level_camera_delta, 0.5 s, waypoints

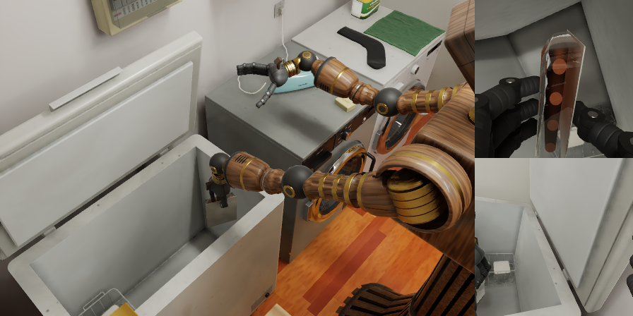R 28 1069 1329, -91 20 -38, -42 -36 83, 126, tips 0 -80 143, 23 78 145, 0 78 144, -23 77 145. L -89 1406 1070, -5 99 10, 33 11 -94, 22, tips 0 21 144, 23 -19 146, 0 -19 146, -23 -19 146. Camera 2199, -1 74 67, 100 2 0

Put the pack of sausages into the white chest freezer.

R500621500t500500500i500500500m500500500r500500500 L505636493500494500485t500484494i500508497m500508498r500508498
